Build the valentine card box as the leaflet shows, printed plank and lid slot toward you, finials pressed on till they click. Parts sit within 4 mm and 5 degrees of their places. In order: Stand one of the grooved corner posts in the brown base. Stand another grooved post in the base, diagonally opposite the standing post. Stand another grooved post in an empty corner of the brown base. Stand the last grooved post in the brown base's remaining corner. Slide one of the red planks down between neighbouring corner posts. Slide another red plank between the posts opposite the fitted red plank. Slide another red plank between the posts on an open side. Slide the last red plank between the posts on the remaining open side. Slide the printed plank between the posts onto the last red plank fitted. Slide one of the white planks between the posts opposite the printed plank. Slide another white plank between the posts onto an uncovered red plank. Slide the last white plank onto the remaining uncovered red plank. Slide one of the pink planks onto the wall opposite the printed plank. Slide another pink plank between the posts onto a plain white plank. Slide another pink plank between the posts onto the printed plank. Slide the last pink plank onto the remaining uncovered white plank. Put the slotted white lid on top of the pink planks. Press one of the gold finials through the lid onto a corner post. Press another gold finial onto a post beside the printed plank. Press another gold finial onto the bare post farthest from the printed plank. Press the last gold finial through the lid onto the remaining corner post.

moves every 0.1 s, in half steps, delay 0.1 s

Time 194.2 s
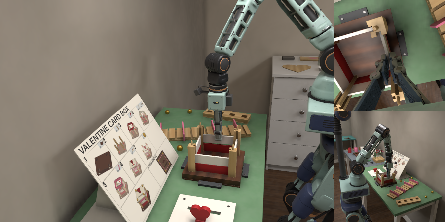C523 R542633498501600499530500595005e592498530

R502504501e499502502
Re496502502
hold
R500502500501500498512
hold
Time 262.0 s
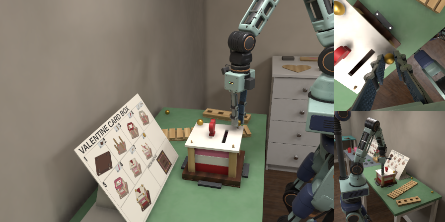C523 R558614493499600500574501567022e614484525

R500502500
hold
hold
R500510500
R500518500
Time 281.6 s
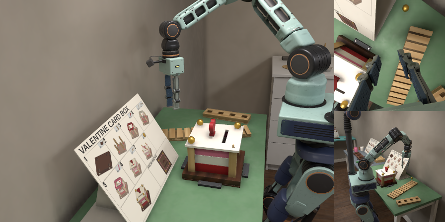C523 R498606524498600492446505584042e576507555

R459524516500464504500
R456524509500464504500
R456524505500464504500
R457524503500464504500
R454526504500464504500e466550508
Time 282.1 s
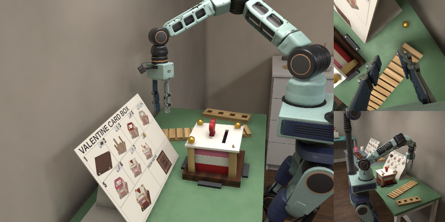C523 R486613527498599490420504560042e567518558

R452526503499464506500
R449532501499464506500
R440546500500470504500
R436564500500478504500
R450578495501488503500
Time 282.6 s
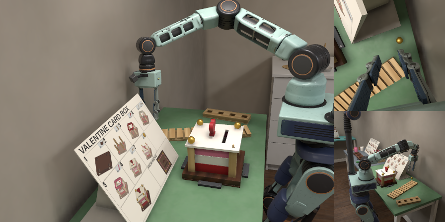C523 R472623528498599488406502533042e554535556

R468582491
R482564492
R491538495e493524501
R498518499
hold
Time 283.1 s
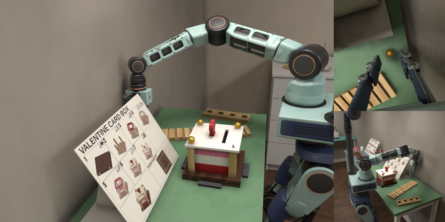C523 R465639526498599488404501530042e548545554

hold
hold
R500514500
R502530501499500502500
R502542501
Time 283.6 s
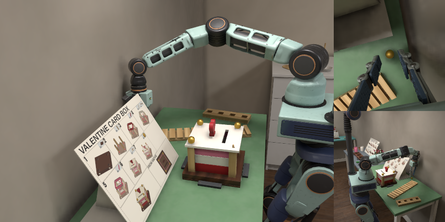C523 R465641526497599489405501530042e548546554

R502540501
R501532498
R498520499
R500508500
hold
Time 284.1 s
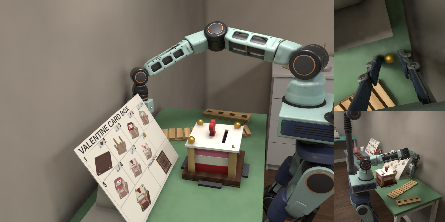C523 R465649526496599488405500530042e547550554

R500500500
R500500500502500501460
R500500500500500500460
R500500500500500500460
R500500500500500500466
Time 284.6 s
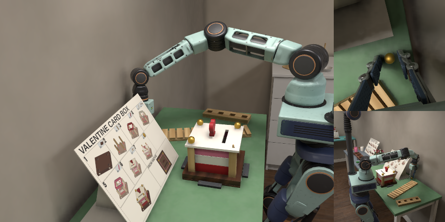C523 R465649526496599488405500530028e547549554

R500500500
hold
hold
hold
R500478500
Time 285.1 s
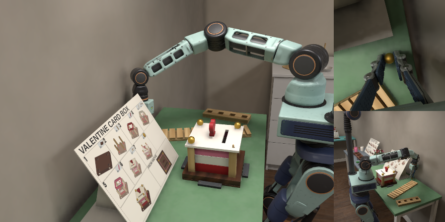C523 R465649527496599489405500530023e547549554

R503454499
R517426498e523454513
R535410499e537438521
R558408499e551426527
R575416497
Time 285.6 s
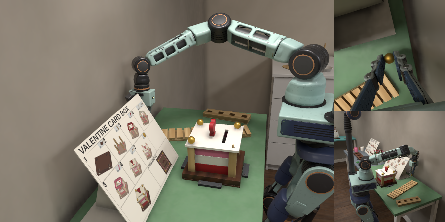C523 R470632526495599489405499530023e556535558

R581422495
R582422493
R584426490
R584426486e575438510
R585432472
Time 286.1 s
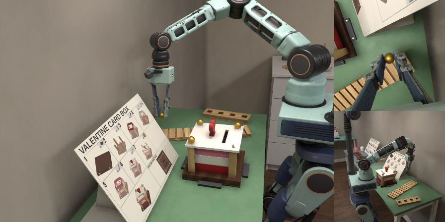C523 R493612524495599489405498530023e576514562

R583442455
R579456437
R575466425498500499500
R573472420e538460473
R573476415
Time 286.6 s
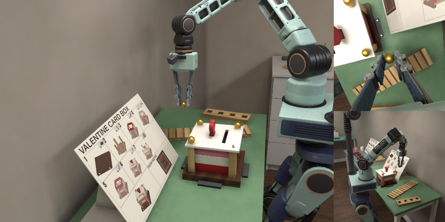C523 R514599509495599490405498530023e591499556

R571478411
R569480410
R566486408
R563492405
R559498400
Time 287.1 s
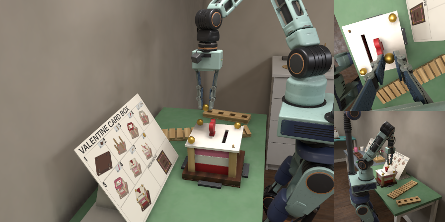C523 R533594485495599490405498530023e597489544

R555504403
R553520406
R547536414
R531552442
R513560473
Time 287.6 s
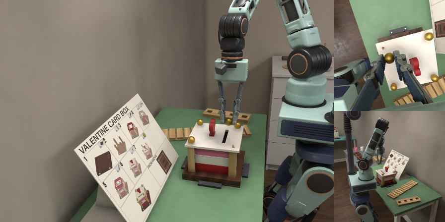C523 R547600461495599490405499530023e593484527

R503548490
R500530496
R501514498
hold
hold
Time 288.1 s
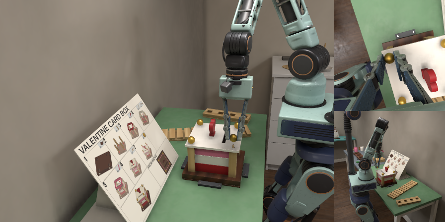C523 R548609459496599489405499530023e589485524

R502508508
R507516513499500497500
R506516510
R502514505
R500514500
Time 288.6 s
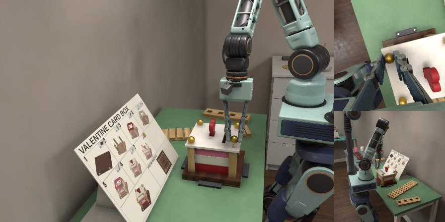C523 R549612461497599488405500530023e587485525

R501514498
hold
hold
hold
R502498501
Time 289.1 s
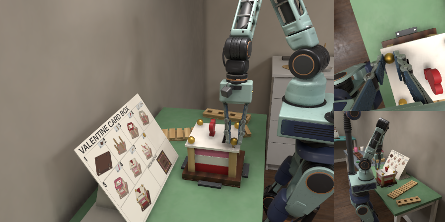C523 R549613461496599488405500530023e587485524

R500486500
R498478495
R498478492e506500506
R497486494e502502505
hold
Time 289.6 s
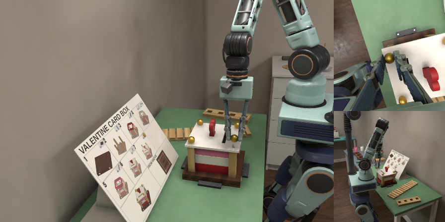C523 R548609460496599488405500530023e589485525

hold
hold
R501510503
R502518505
R500518504
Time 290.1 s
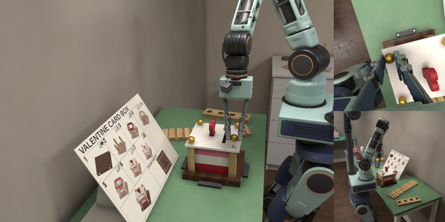C523 R549611460497599488405500530023e588486525

R499514502
R500514500
R500512500
R500508500
hold
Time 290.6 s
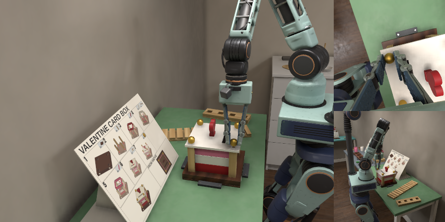C523 R548614460497599488405500530023e585486524

hold
hold
R500508500
R500518500
R502522501
R502524504
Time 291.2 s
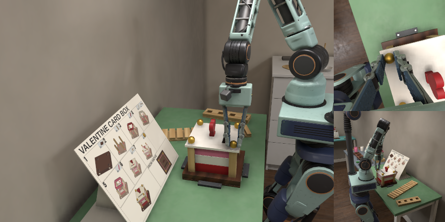C523 R548616460496599488405500530023e584487523

R503526502
hold
hold
hold
R502510504
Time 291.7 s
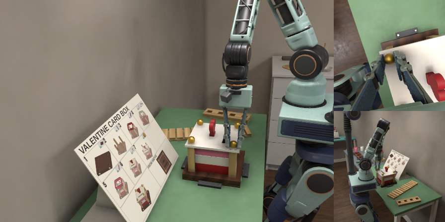C523 R548617460496599488405500530022e583487523

R501506503
R502500501
R502494501
R502492501
hold
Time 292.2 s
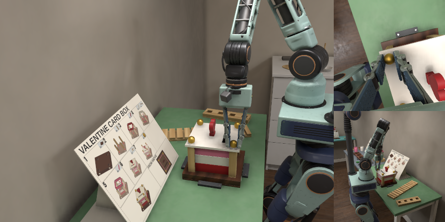C523 R548616461496599488405500530022e584487523

hold
hold
R500502500
R500506500500500500513
hold
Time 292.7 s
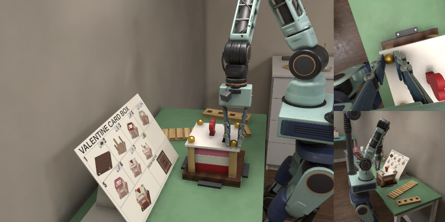C523 R548617461496599488405500530024e584487523

hold
hold
hold
hold
R500482500
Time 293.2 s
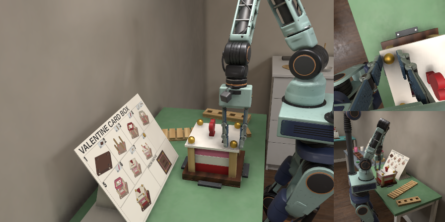C523 R548617461496599488405500530036e584487523

R500456500501500498540
R507426499505500498540e548484513
R516406495511500497540e555482508
R525402493514500496540
R530414492513500493540
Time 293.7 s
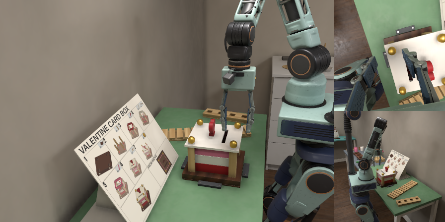C523 R552597460498600495405499530075e597482525

R527454492510500494540
R517494494505498496540
R508508498504498498535
R502504501501500498500
hold
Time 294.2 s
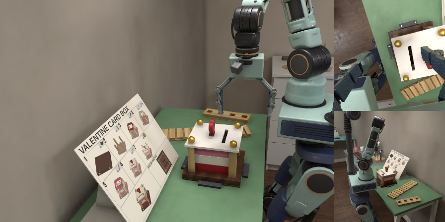C523 R556592459500600500404500529138e599481523

R500500500
hold
hold
hold
hold
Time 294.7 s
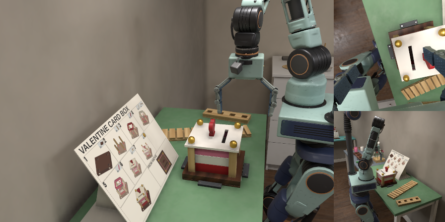C523 R556592459501600500404501530138e598482523

hold
hold
hold
hold
hold
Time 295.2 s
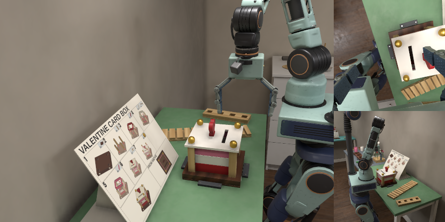C523 R556592459501600500404501530138e598482524

done
